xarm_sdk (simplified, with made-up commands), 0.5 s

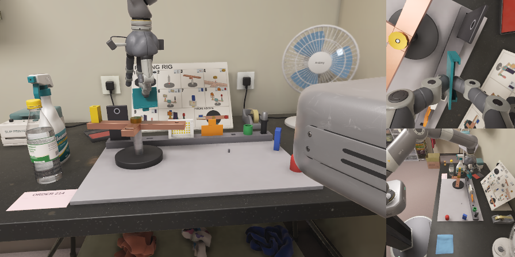R 775 160 206, 10 1 -99, 99 -1 10, 0, tips 0 -12 175, 30 108 171, 0 9 177, -30 103 173. Camera -33 357 330, 87 -39 -30, -42 -91 -2
arm.set_servo_cartesian([775.2, 160.0, 206.3, 174.2, -0.4, 89.2])
arm.set_gripper_position(0)
arm.move_thumb(0.0, -12.5, 175.1)
arm.move_index(30.3, 107.7, 170.5)
arm.move_middle(0.0, 8.7, 177.3)
arm.move_ring(-30.3, 103.2, 172.6)

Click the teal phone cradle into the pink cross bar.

arm.set_servo_cartesian([743.0, 178.3, 230.4, 174.4, -0.2, 133.5])
arm.move_thumb(0.0, 0.2, 169.6)
arm.move_index(30.3, 108.8, 170.1)
arm.move_middle(0.0, -11.3, 167.8)
arm.move_ring(-30.3, 97.4, 175.5)
